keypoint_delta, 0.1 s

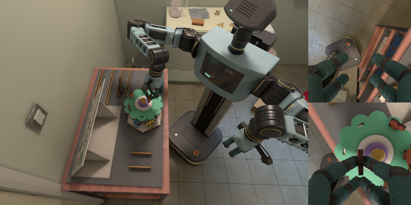R -13 691 484, -13 98 -16, -86 -3 51, 0, tips 19 -7 130, 19 9 131, -19 5 130, -19 -5 130. L 302 630 201, 0 100 0, -94 0 -33, 33, tips 19 25 131, 19 -25 131, -19 -25 131, -19 25 131. Base. Camera 936, 0 84 54, 100 0 0

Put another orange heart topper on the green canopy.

R530543479500499493501500495t500523485i500464474m500468475r500532475 L500500500495500499504500502t500500500i500500500m500500500r500499500 B500500500
